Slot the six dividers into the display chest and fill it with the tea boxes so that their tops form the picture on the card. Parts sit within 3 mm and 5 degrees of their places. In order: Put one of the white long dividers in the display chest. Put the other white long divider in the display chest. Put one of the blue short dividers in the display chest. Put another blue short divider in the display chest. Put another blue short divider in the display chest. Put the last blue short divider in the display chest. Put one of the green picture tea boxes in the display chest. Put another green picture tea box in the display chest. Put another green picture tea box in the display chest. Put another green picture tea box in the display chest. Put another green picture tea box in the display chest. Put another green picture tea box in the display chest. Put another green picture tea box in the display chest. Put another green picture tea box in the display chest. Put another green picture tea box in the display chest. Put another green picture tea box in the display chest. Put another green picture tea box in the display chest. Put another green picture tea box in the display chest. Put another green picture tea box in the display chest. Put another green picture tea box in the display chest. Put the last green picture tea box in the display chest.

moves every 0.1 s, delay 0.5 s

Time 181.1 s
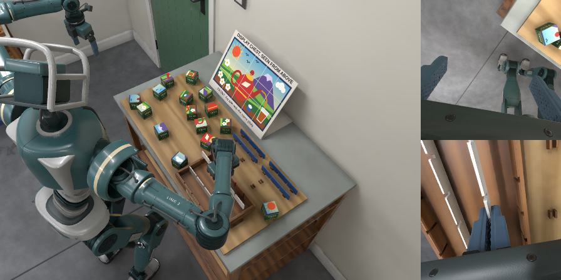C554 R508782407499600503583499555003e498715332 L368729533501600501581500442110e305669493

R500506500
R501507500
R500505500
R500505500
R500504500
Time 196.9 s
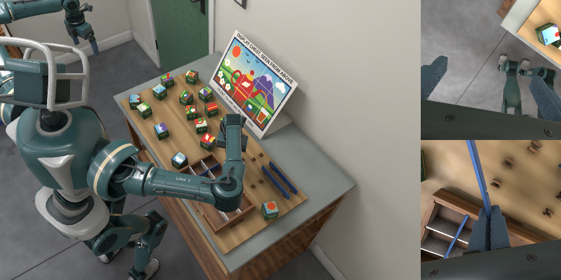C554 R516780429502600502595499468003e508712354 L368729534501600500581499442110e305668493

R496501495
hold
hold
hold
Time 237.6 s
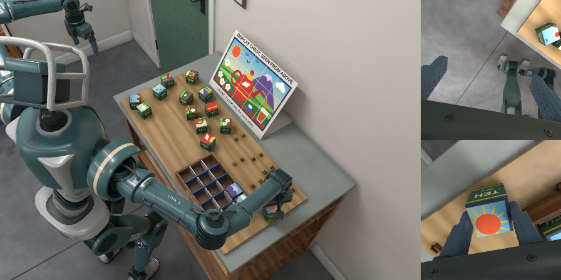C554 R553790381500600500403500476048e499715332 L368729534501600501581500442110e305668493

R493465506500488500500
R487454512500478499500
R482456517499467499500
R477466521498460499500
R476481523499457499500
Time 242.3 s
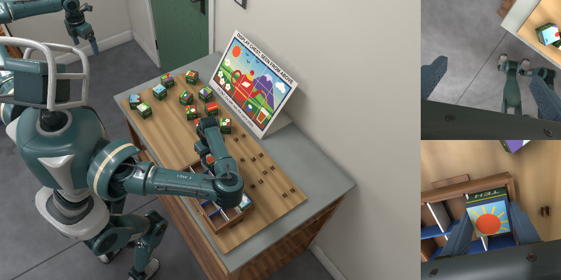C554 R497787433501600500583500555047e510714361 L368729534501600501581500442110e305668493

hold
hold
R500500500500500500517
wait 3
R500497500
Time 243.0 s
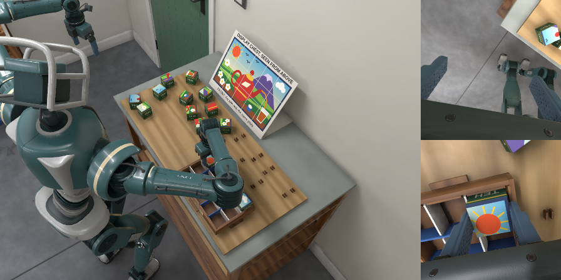C554 R497788433500600500583500555047e510714361 L368729534501600501581500442110e305668493

R500490500
R500482501
R500478501500499500500
R503481508500495500500
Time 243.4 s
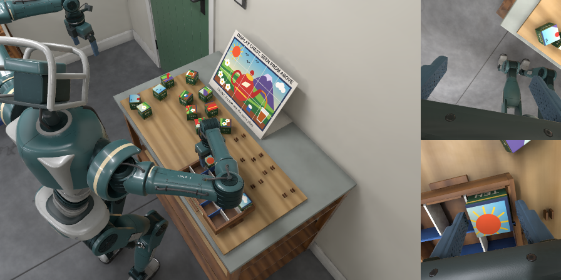C554 R497788433500600500583500555064e510714361 L368729534501600501581500442110e305668493

R508490523500487501500
R514497539500479501500
R518500552500471500500
R521501560500466499500e499499557
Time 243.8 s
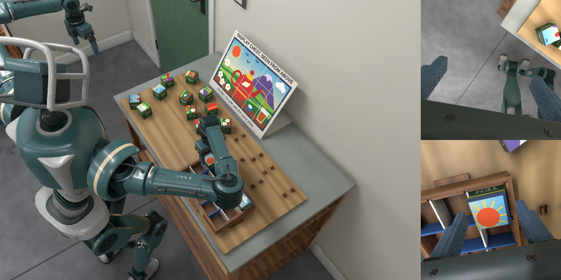C554 R497783433500600500583500555064e510713360 L368729534501600501581500442110e305668492

R521503563500465500500e494500560
R521505561501466500500e489504559
R518507554501470499500e486507553
R515507543501476499500e485507544
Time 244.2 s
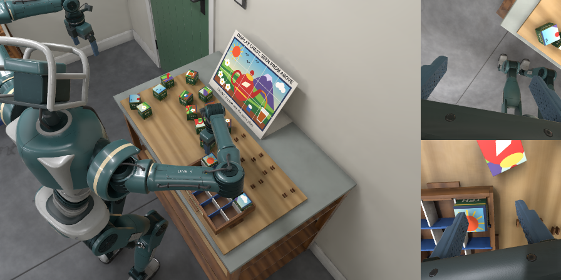C554 R501779445499600500568501573064e511712368 L368729534501600501581500442110e305668492

R510505527501485499500
R506504513501492499500
hold
hold
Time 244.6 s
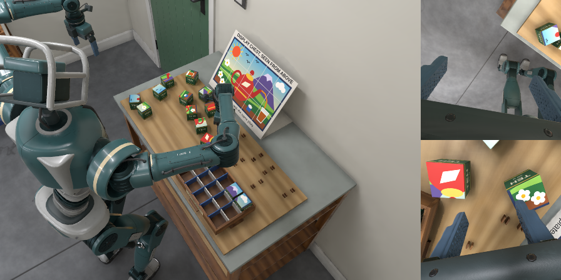C554 R510781471499600500524501597064e508712394 L368729534501600500581500442110e305667493

hold
R500506500
R500513500
R500516500
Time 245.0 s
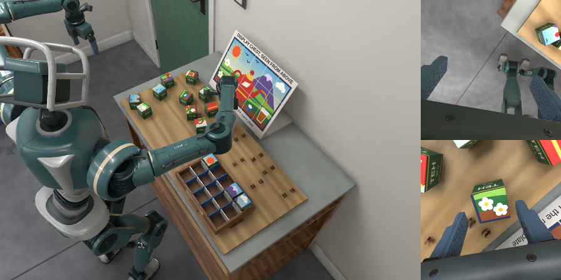C554 R513782481499600500504500600064e503715407 L368729534501600501581500442110e305668493

R500515500
R500512500
R500507500500500500479
hold
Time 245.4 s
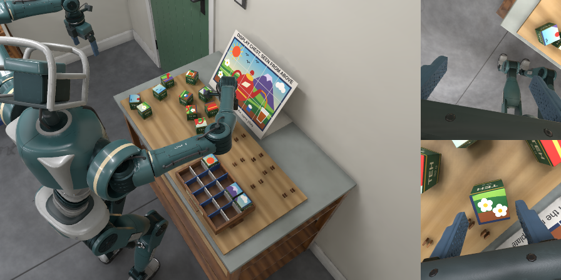C554 R513784481500600501504499600064e503715407 L368729534501600501581500442110e305668493

R500501500
hold
R500499500
R500491500
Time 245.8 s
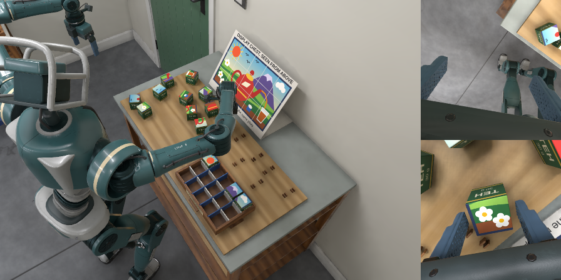C554 R513790481500600501504499600063e503718408 L368729534501600501581500442110e305668493

R499481498500503500500
R493465490499512500500
R487454481498522500500
R482455471498533500500
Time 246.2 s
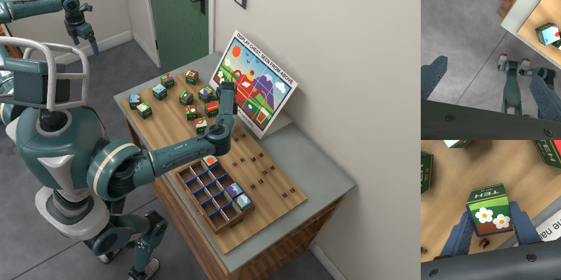C554 R513790481500600500504500600047e503719408 L368729534501600501581500442110e305668493

R478465464497541500500
R476480461497544500500
R475492461497545500500e506490470
R475499461496545499500
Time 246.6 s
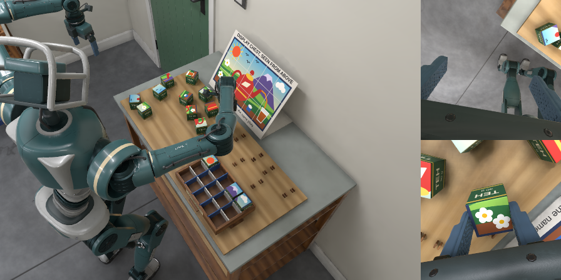C554 R511779478500600500516500599047e504714405 L368729534501600500581500442110e305668493

R476500461496545499500
R475500461496545498500
R475501460496546497500
R475503461496545497500
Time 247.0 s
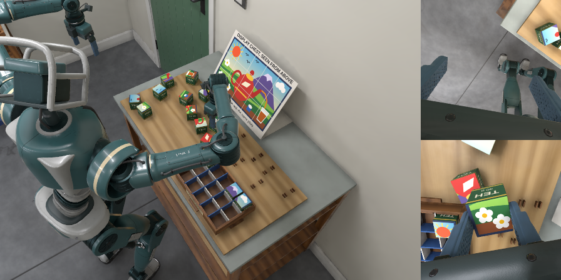C554 R502767463499600497569503572047e509707392 L368729534501600500581500442110e305668493

R475506461496545497500
R476509462496545496500e499501477
R476512462496544496500
R478512466496539496500
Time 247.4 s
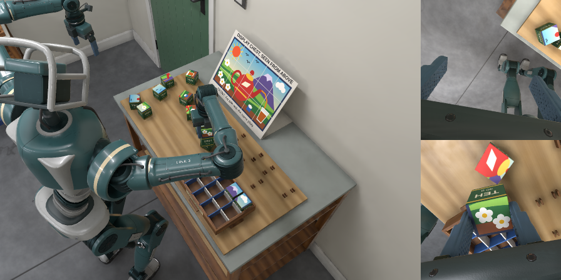C554 R492766446498600492599503514047e510705379 L368729534501600500581500442110e305668492

R482512471496533496500
R488508482497522497500
R494505491499511499500
R498502497500504500500
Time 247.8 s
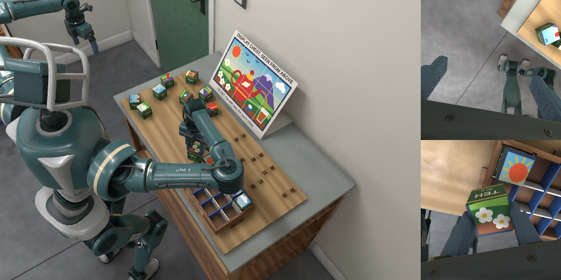C554 R481769430498599488586496449047e510706368 L368729534501600501581500442110e305668492

hold
hold
R500506499499500500500
R500512498
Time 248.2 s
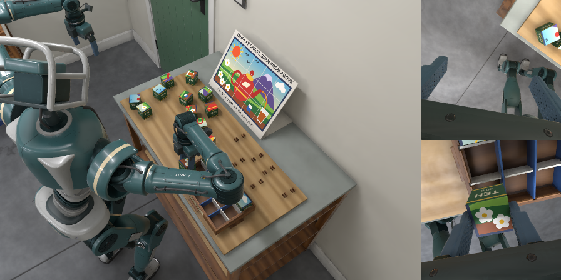C554 R474774419497599485558490419047e510708361 L368729534501600500581500442110e305668493

R500513499
R500509500
R500505503
R501502505
